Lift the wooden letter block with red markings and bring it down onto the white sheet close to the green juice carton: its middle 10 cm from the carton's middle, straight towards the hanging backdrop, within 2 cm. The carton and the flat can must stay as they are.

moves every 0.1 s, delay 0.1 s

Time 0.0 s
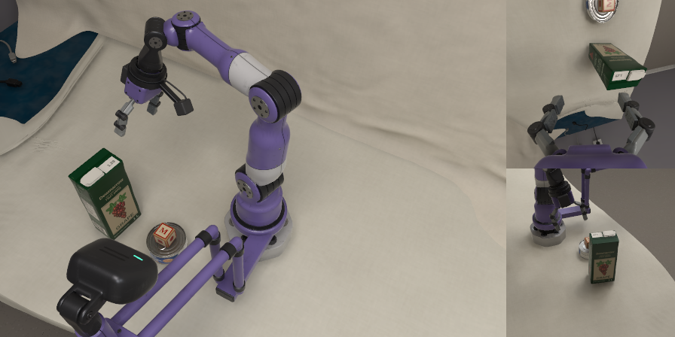C552 R444666407467594492452476416082

hold
R502503496499504499500
R505507490496510497500
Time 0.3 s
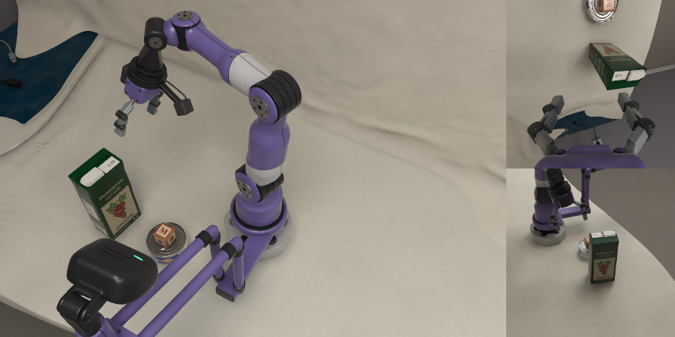C552 R444666407467594492451476416082

R506509485494515495500
R507510483494516495500
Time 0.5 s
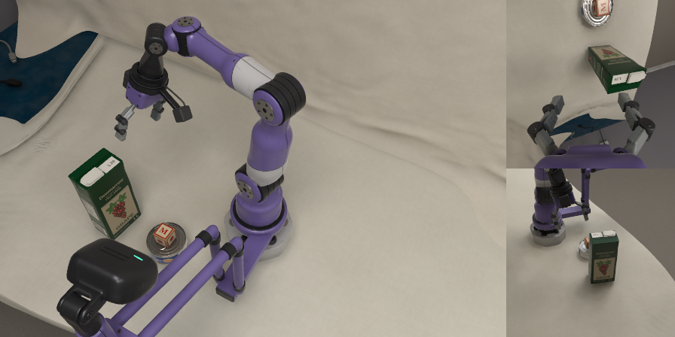C552 R446668404469595492443474422082

R507511483495517495500
R507512484495517495482
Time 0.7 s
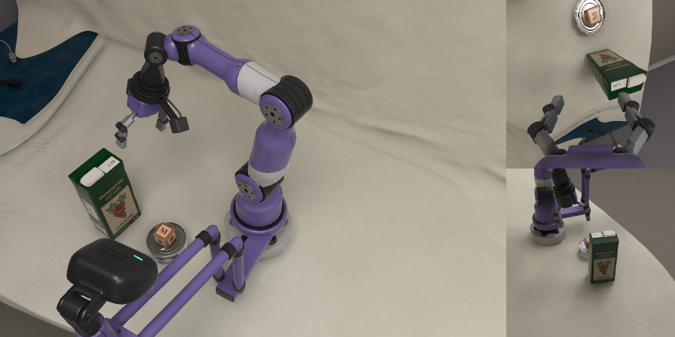C552 R447670400471595492432474432082

R507512484494517495500
R507512484494517495500
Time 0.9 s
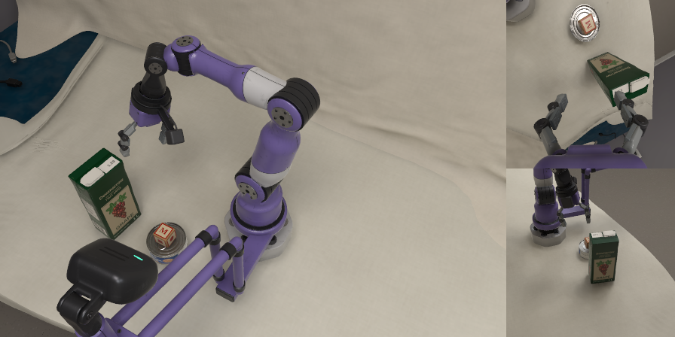C552 R449673397474596492422474443066

R506513485495516495500
R505514486495516495500
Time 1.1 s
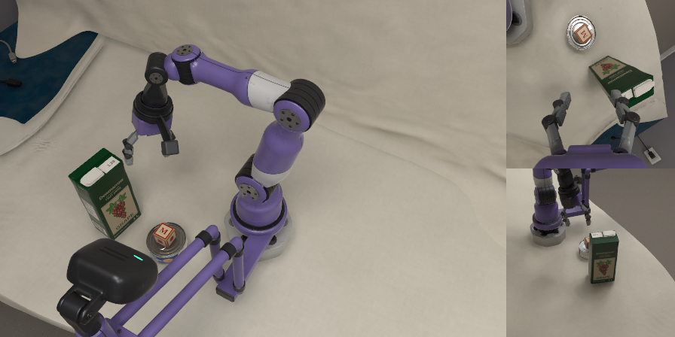C552 R451676393477597491414475455064

R505514486494517495500
R505514486495517495500
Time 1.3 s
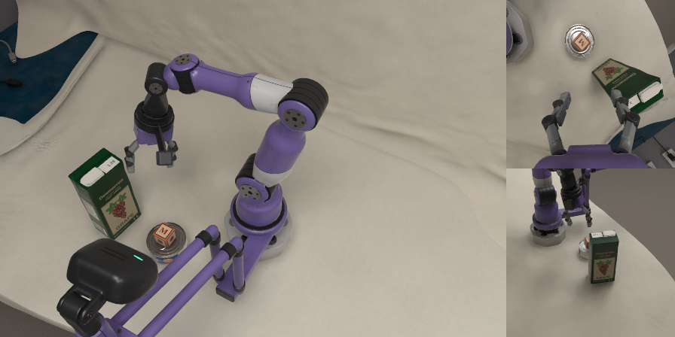C552 R452679390479597490408477467064

R504515486496517495500
R503516487495517495500
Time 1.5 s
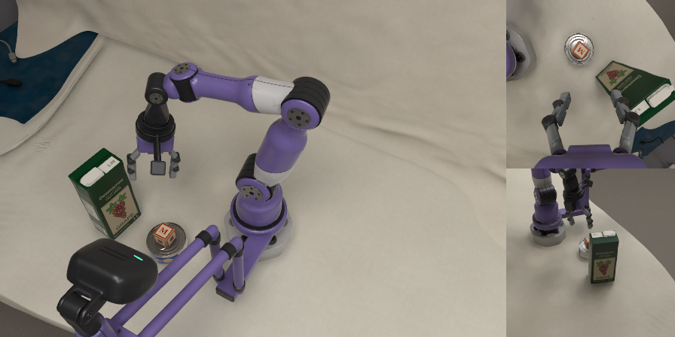C552 R453682387482598489404480481064

R503516488495517495500
R503516488496517495500
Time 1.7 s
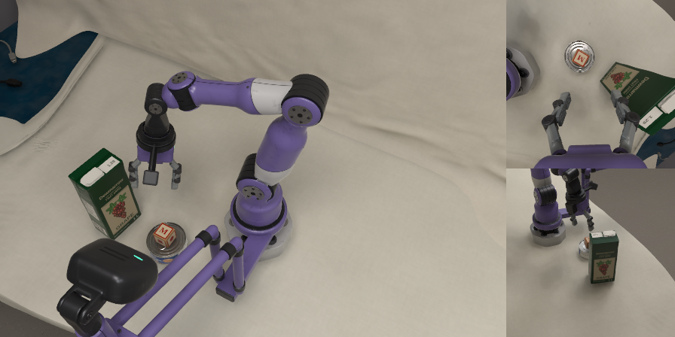C552 R453686384484598488401484495064

R503516487496517495500
R502516487496517495500
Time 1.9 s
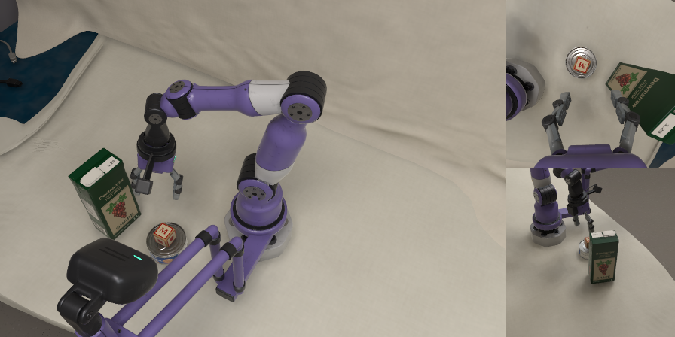C552 R454690381486598487401487508064

R502516488497518495500
R503517488497517495500
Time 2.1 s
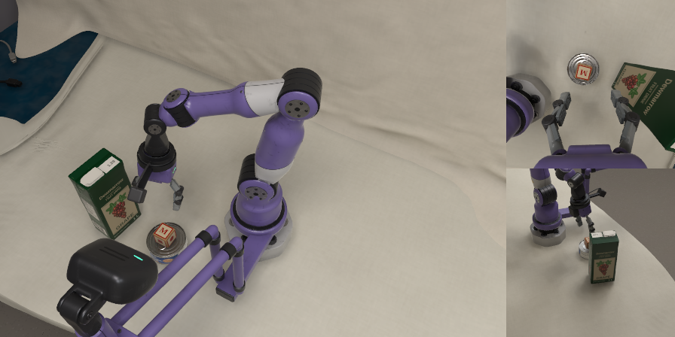C552 R455694378489598487403492522064

R503516488497516496500
R502514489497515496500
